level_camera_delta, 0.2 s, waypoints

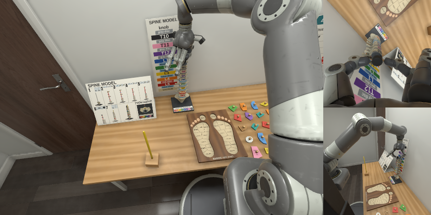R 85 485 719, 0 100 0, -59 0 -80, 36, tips 0 -31 158, 30 120 161, 0 28 160, -30 124 158. Base. Camera 858, -6 77 63, 100 8 0

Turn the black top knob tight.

R500500500500465500499t500500500i500504496m500499500r500501499 B500500500
